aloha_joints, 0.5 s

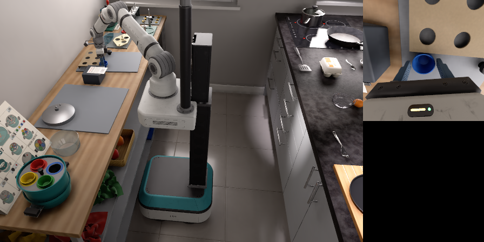R joints 41 59 72 -1 49 -55, 557 -439 41, -1 0 -100, 24 -97 0, 65. Torso joints 598. Base. Camera -191 1341 1106, 9 -75 -66, -99 -11 -1
[0.721, 1.031, 1.265, -0.012, 0.852, -0.961, 0.59, 0.598, 0.000, 0.000, 0.000]

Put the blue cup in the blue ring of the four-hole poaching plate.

[0.721, 1.008, 1.278, -0.012, 0.861, -0.960, 0.48, 0.598, 0.000, 0.000, 0.000]
